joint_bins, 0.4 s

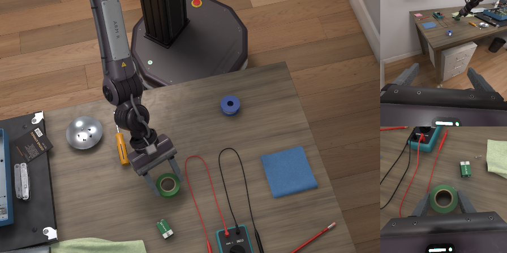R joints 23 69 -75 42 3 12 -75, 429 -738 802, 60 -27 -75, -41 -91 0, 59. L joints 7 69 -51 123 -20 8 -146, 345 65 959, 24 -85 -47, -97 -26 -3, 110. Torso joints 828. Camera 731 -1031 1969, -26 36 -90, 84 54 -4

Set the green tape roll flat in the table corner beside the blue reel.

127 137 128 146 127 119 129 115 128 128 128 128 128 128 128 255 128
